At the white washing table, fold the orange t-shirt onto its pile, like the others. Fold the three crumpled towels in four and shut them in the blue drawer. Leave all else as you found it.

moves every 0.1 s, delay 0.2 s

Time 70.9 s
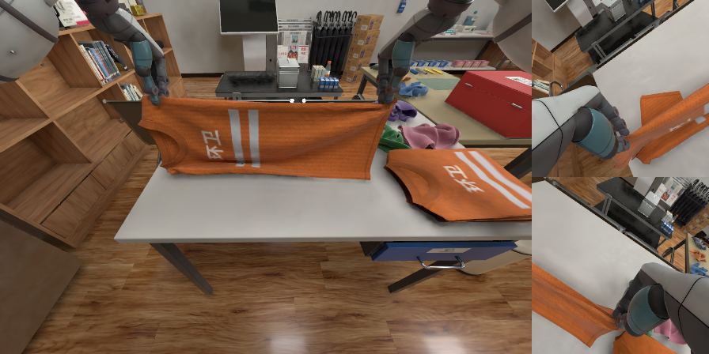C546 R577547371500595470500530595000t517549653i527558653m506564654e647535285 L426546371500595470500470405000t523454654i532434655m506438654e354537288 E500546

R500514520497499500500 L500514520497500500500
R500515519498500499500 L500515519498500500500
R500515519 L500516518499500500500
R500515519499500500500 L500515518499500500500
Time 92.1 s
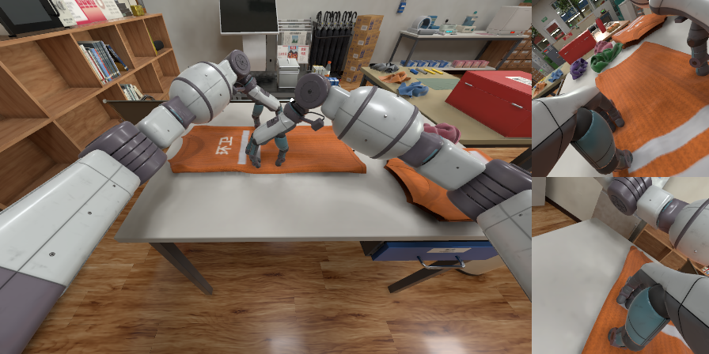C546 R500599365500600501400500500048t521524653i530591654m506592654e616570307 L500598419500600500400500499045t521475653i530409654m506409654e424561326 E500546

Rt501505500i500495500m500496500 Lt500496500i500504500m500505500
Rt501505500i500495500m500496500 L499505501t500495500i500504500m500505500
R500505501t500506500i500495500m500496500 Lt500495500i500504500m500505500
Rt500506499i500495500m500496500 Lt500495500i500504500m500505500
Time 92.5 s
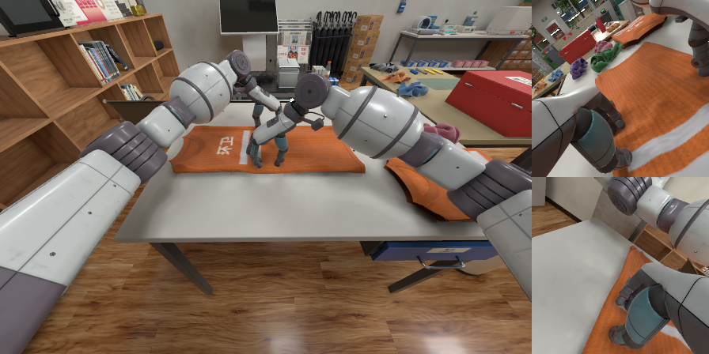C546 R500599365500600501400500500040t521527654i530587655m506587654e616570307 L500598419500600500400500499038t521473653i530414654m506415654e424561326 E500546

Rt500506499i500495500m500496500 Lt500495500i500504500m500505500
Rt500506500i500494500m500496501 L500506501t500494500i500504500m500505500
R501504501i500494500m500496500 Lt500494500i500504500m500505500
Rt500504500i500494500m500495500 Lt500494500i500504500m500505500
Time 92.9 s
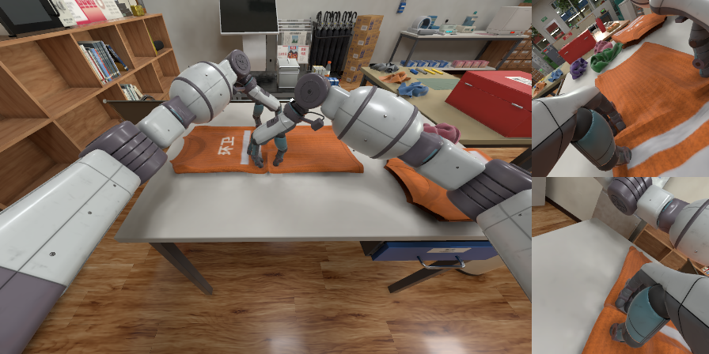C546 R500599365500600501400500500030t521532653i530582655m506583654e616570307 L500598419500600500400500499030t521469654i530419654m506420654e424561326 E500546

R501505501t501506500i500493500m500494500 Lt500493499i500504500m500505500
Rt501506500i500493500 Lt500493499i500504500m500505500
Rt500506500i500493500m500495500 L500505500t500493499i500505500m500505500
Rt500507499i500492499m500494499 Li500505500m500505500
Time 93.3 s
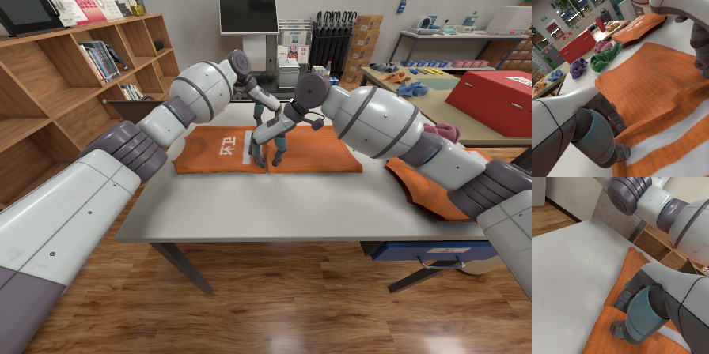C546 R500599365500600501400500500020t521536654i530576655m506577655e616570307 L500598419500600500400500499020t521465654i530424654m506426655e424561326 E500546

Rt500508499i500492499m500494500 L499506501t500495500i500505500m500505500
Ri500492499m500495500 Lt501495500i500505500m500505500
R500504501t500502499i500498499m500495500 Lt500495500i500505500m500506500
Rm500494500 Lt500499500i500506500m500506500
